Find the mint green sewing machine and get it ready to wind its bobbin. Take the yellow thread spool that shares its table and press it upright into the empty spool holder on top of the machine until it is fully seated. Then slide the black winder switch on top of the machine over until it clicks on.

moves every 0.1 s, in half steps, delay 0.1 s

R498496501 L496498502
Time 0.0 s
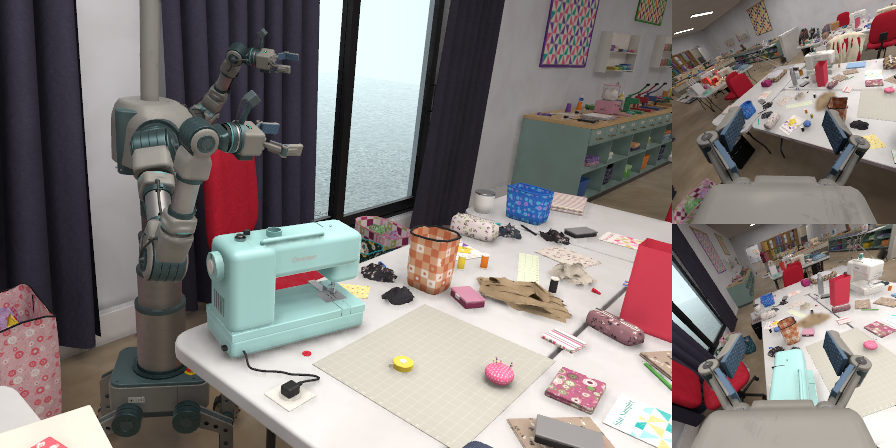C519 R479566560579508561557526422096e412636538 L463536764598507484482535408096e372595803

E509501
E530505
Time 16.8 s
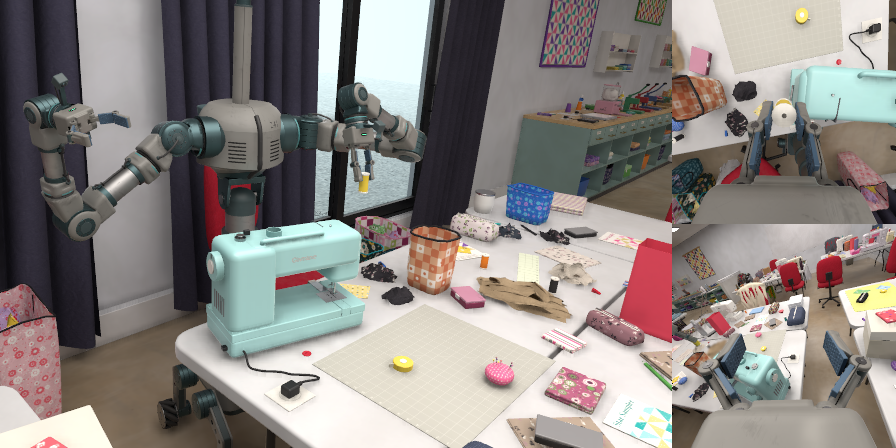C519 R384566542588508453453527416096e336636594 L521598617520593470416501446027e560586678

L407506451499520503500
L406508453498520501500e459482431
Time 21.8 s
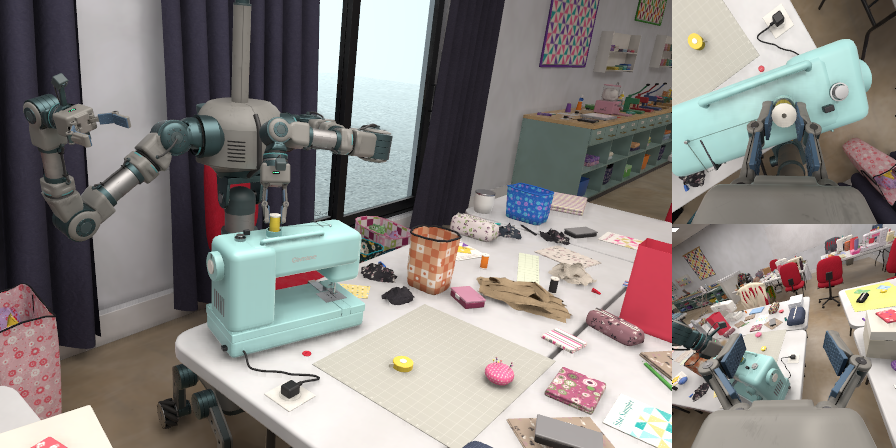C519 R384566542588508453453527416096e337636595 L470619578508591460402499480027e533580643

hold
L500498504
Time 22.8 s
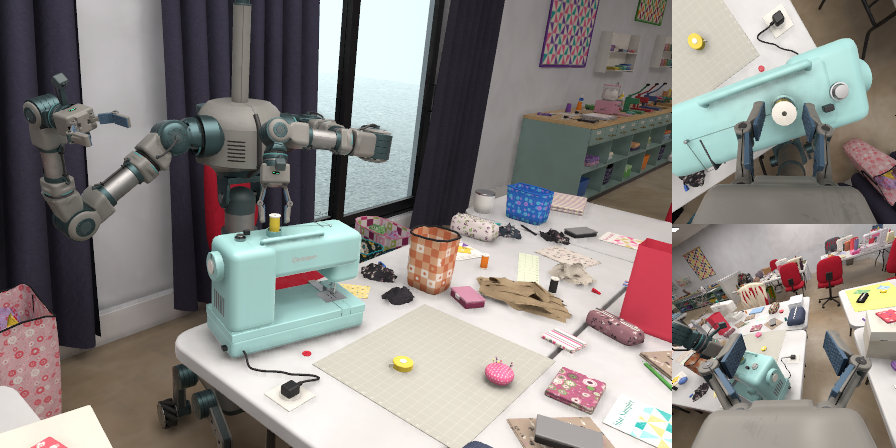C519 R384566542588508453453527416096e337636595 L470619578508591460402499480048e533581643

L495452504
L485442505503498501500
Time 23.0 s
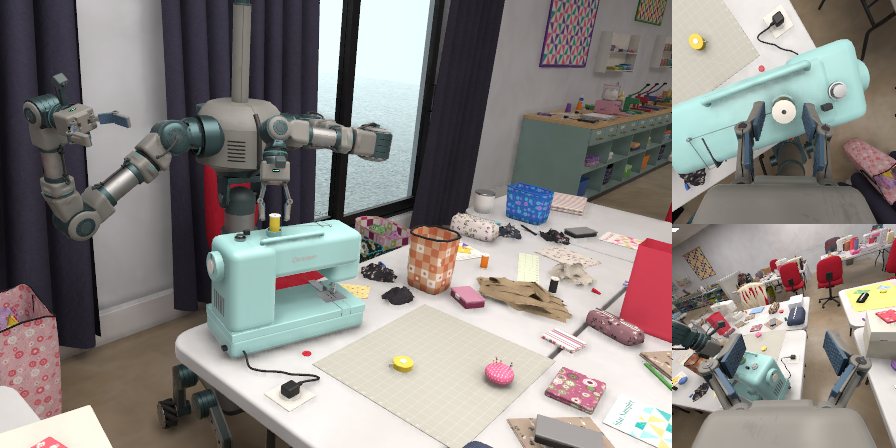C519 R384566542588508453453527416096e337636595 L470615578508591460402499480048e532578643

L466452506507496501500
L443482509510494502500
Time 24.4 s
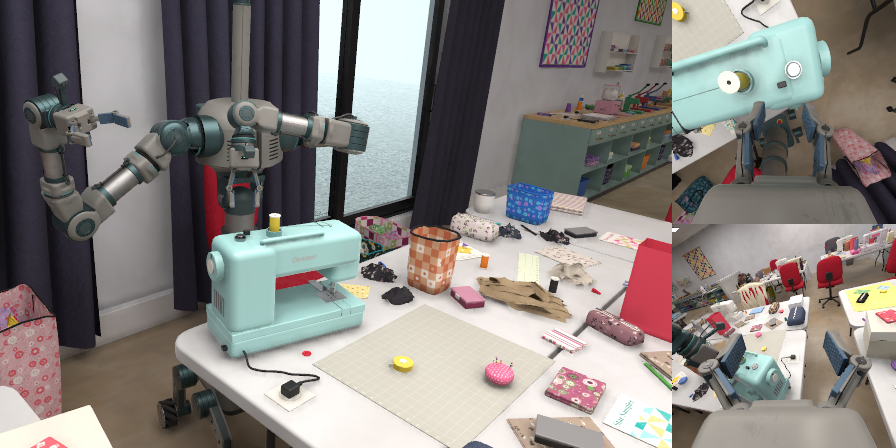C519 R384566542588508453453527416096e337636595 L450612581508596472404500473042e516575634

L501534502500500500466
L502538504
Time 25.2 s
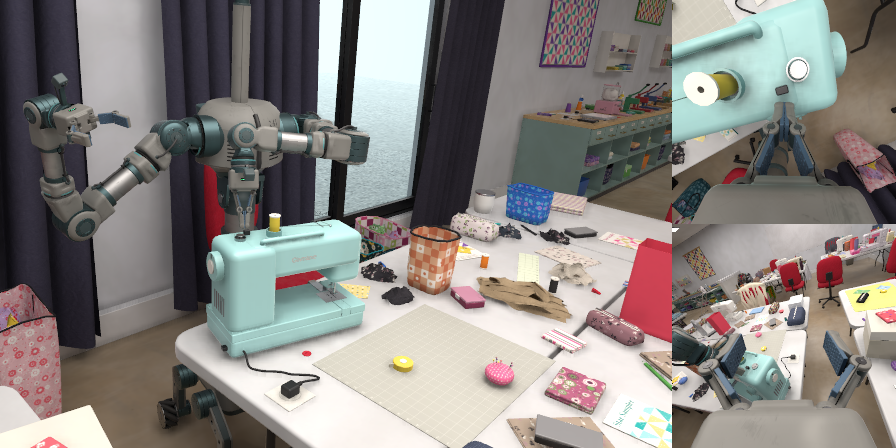C519 R384566542588508453453527416096e337636595 L450625579508596472404500473000e516581634

L509498490
L509498490
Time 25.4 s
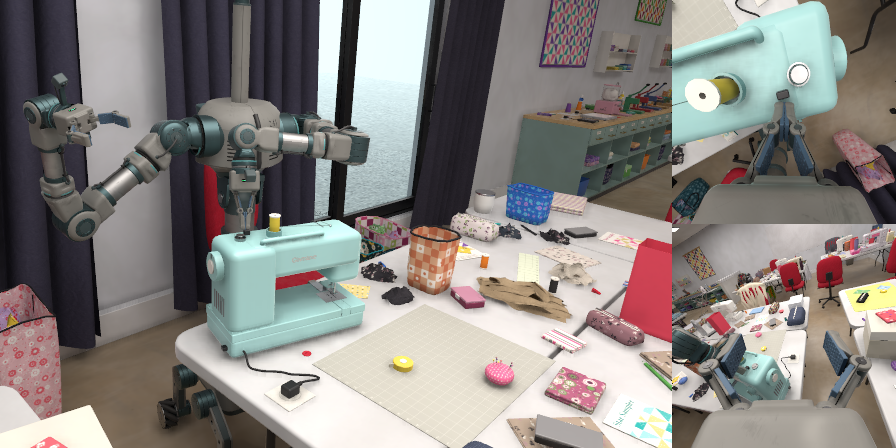C519 R384566542588508453453527416096e337636595 L451625578508596473404500472000e517581634

L509498490
L508498492
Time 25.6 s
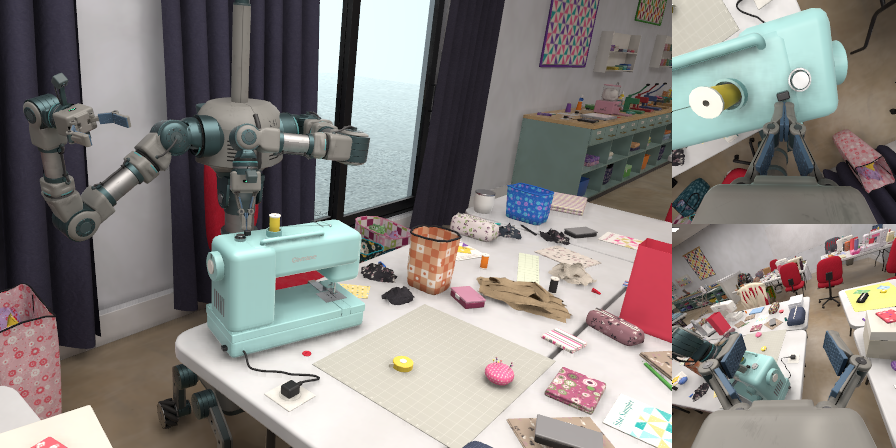C519 R384566542588508453453527416096e337636595 L452625577508596473404500472000e517581634

L506496493
L507496495
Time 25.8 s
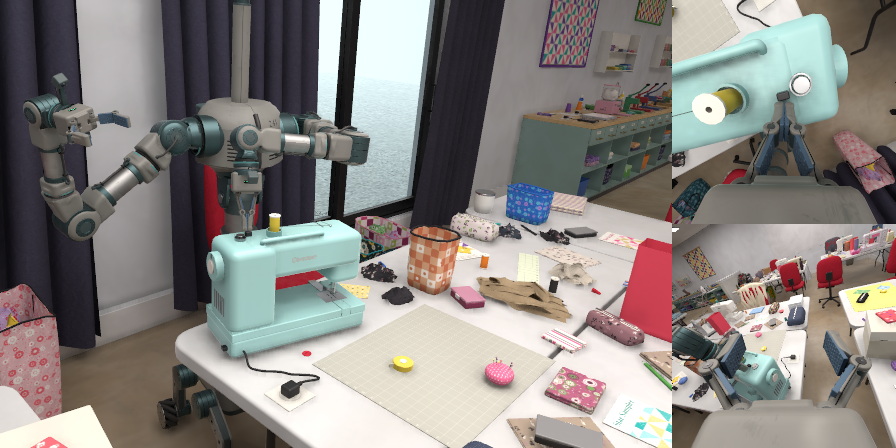C519 R384566542588508453453527416096e337636595 L453625575508596473404500472000e517581634

L505496496
hold
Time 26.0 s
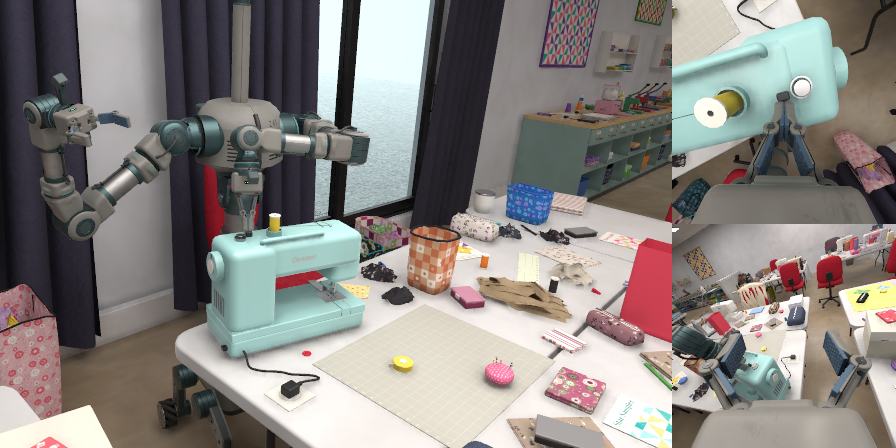C519 R384566542588508453453527416096e337636595 L453625575508596473404500472000e517581634

L504496498
L500496504
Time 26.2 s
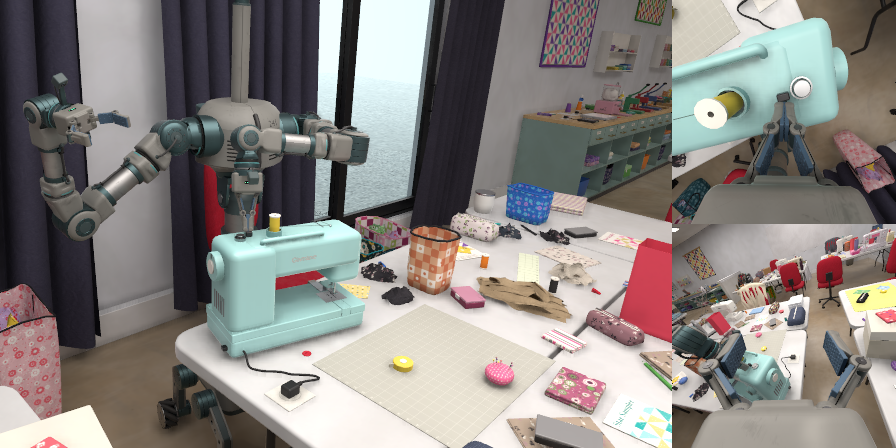C519 R384566542588508453453527416096e337636595 L453625575508596473404500472000e517582634

L497492512
L492476517
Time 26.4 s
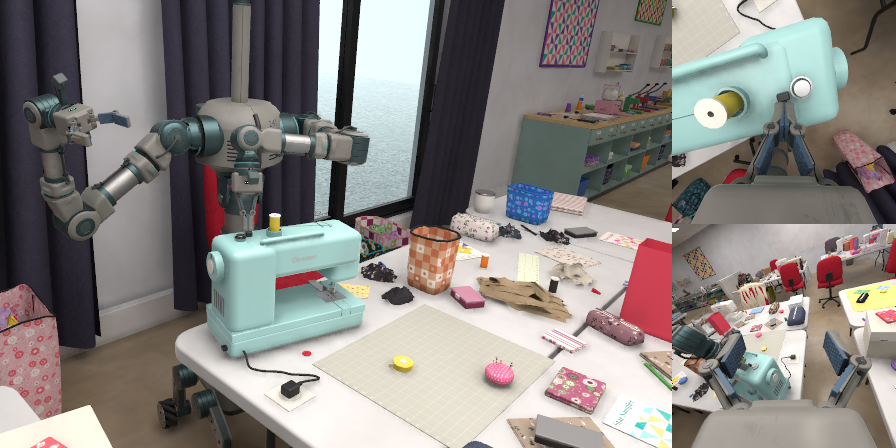C519 R384566542588508453453527416096e337636595 L453625575508596473404500472000e517581634

L491458519
L492448517
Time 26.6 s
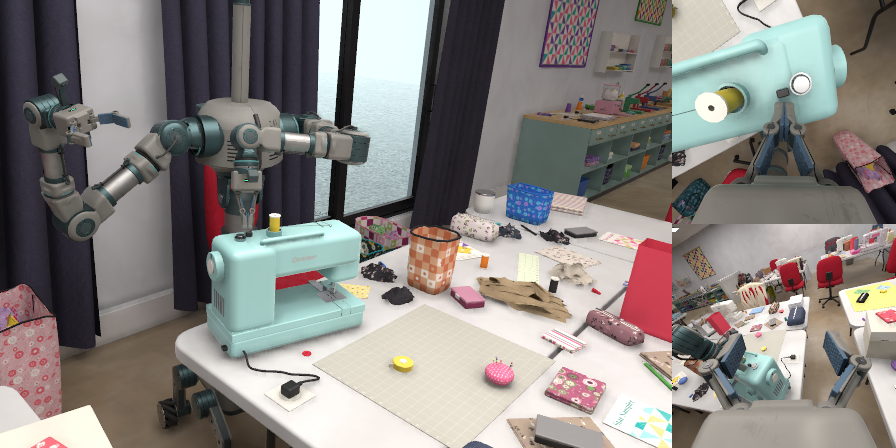C519 R384566542588508453453527416096e337636595 L452623576508596472404500472000e517580634

L494446511
L497450508
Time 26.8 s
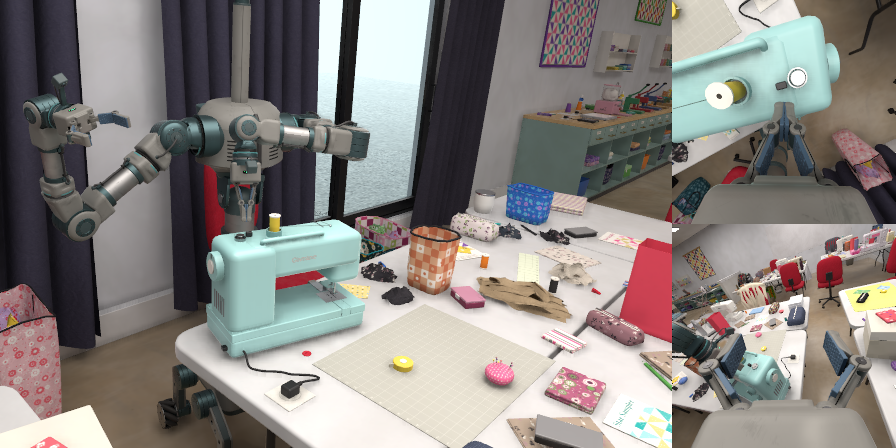C519 R384566542588508453453527416096e337636595 L451616578508596472404500472000e516576634

L497456508
L499472507
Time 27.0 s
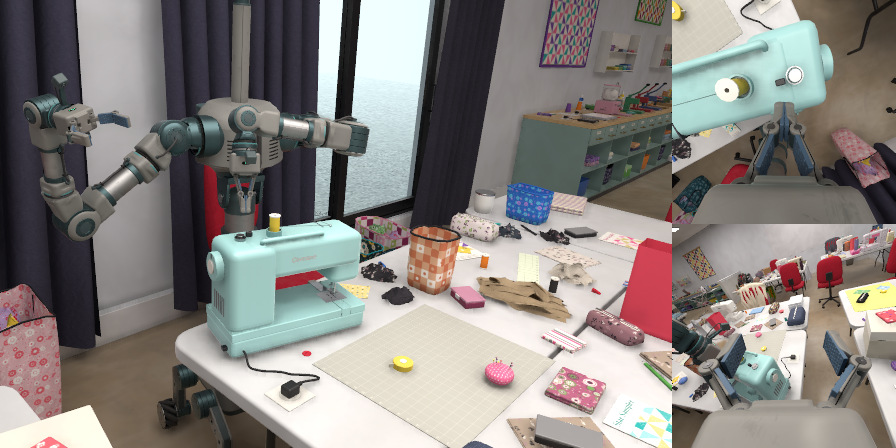C519 R384566542588508453453527416096e337636595 L451611578508596472404500472000e515573634

hold
hold
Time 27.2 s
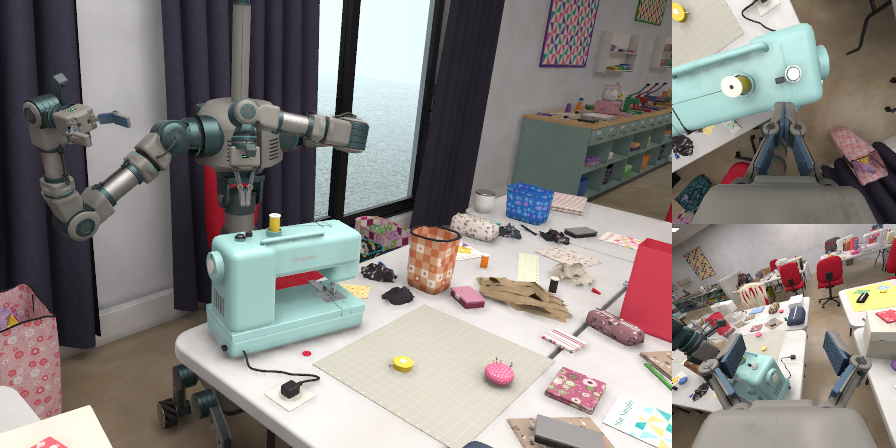C519 R384566542588508453453527416096e337636595 L451609579508596472404500472000e515573634

hold
L506484524500500500540
L512468547500500500540e519474514
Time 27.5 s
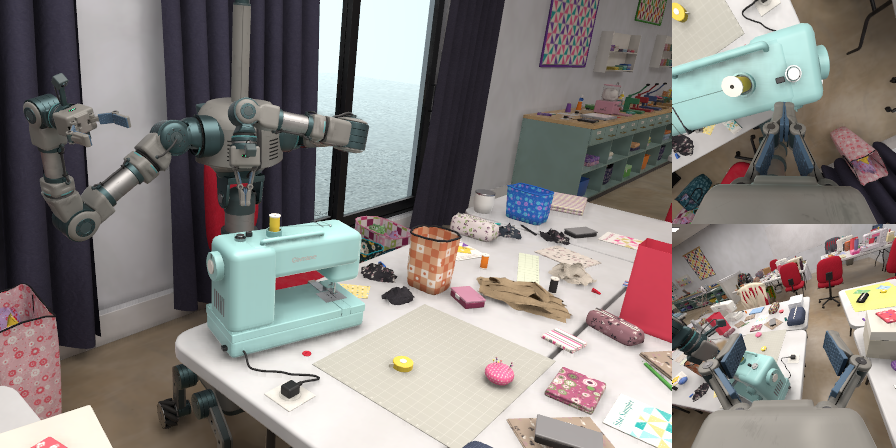C519 R384566542588508453453527416096e337636595 L451609579508596472404500472000e515573634

L517458565500500500540e527454523
L518454573500500500540e529452527
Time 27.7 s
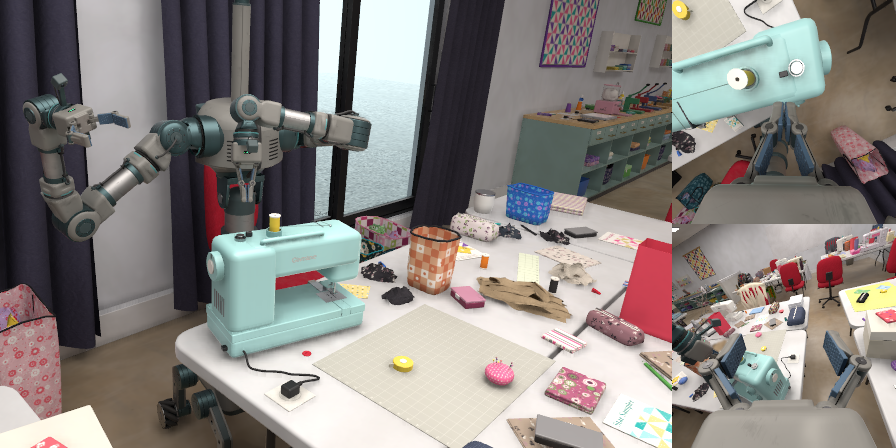C519 R384566542588508453453527416096e337636595 L452605585508596472404500472016e520567637

L516458567500500500540e525450528
L512464558502500499540e517454525
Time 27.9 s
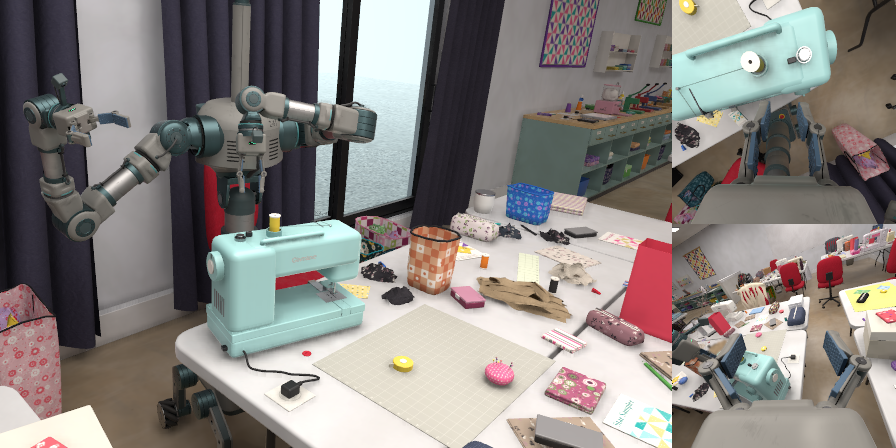C519 R384566542588508453453527416096e337636595 L453602591508596472404500472045e522565639

L509472546502500499533e512470519
L508478534
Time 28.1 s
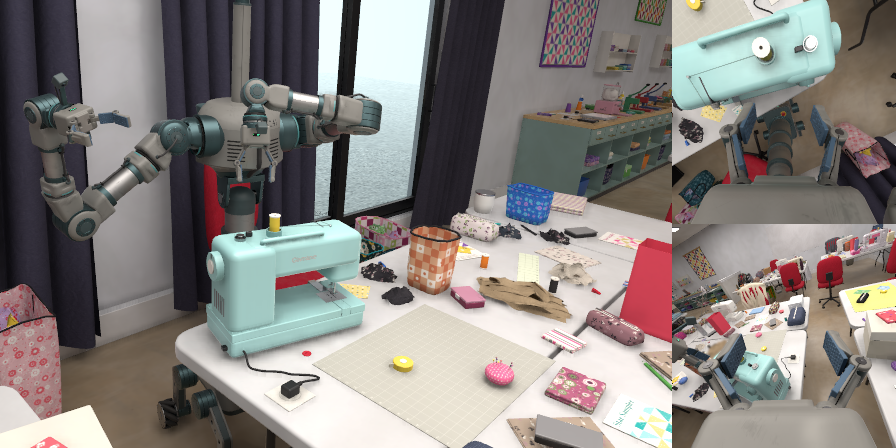C519 R384566542588508453453526416096e337636595 L455597598508596471404500473087e525558643

L504486520
hold
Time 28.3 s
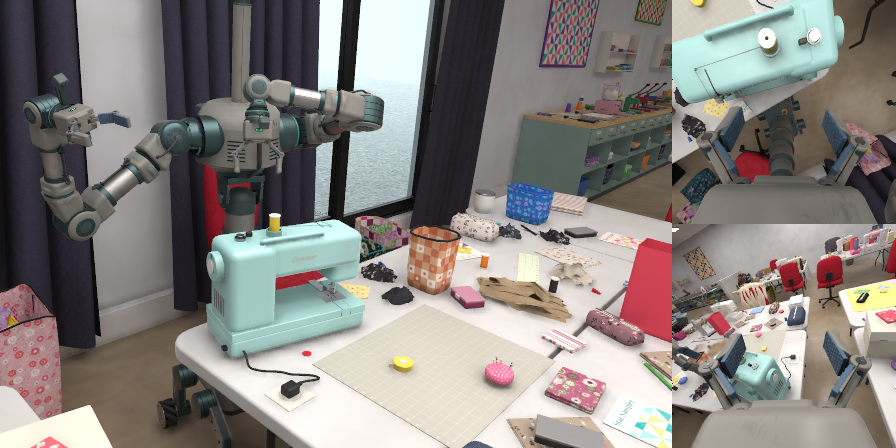C519 R384566542588508453453527416096e337636595 L455596600508596472404500473096e526558644

hold
hold
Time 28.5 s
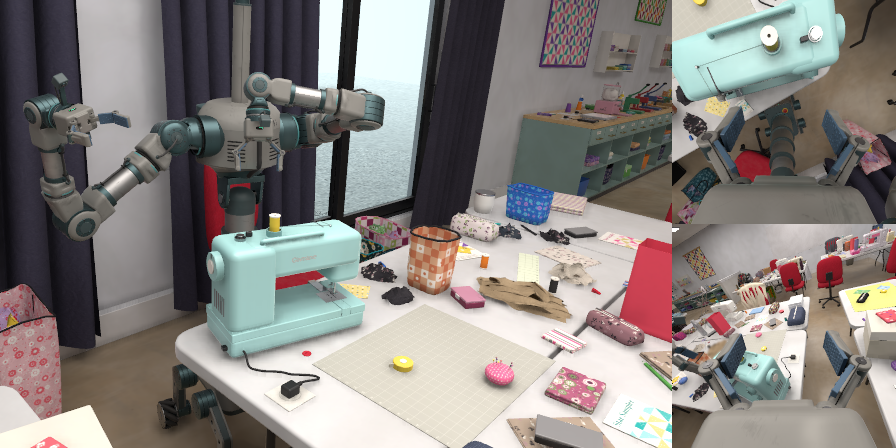C519 R384566542588508453453527416096e337636595 L456595601508596472404500473096e526557644

L502498504
hold
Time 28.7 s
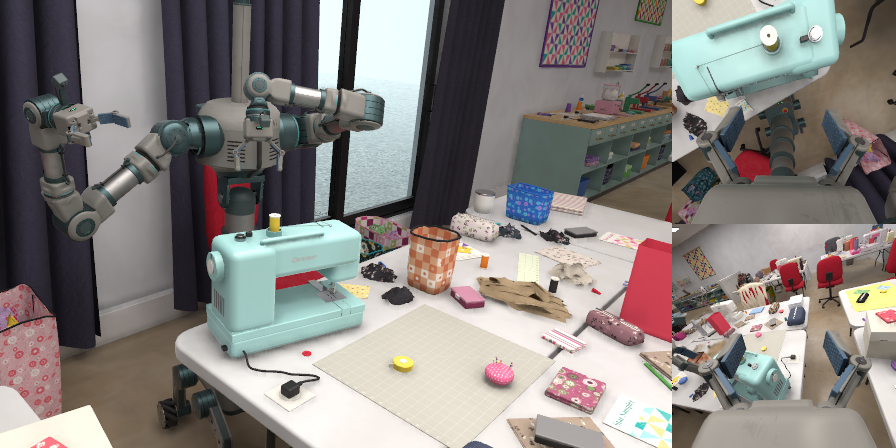C519 R384566542588508453453527416096e337636595 L456595601508596472404500473096e526558644

hold
hold
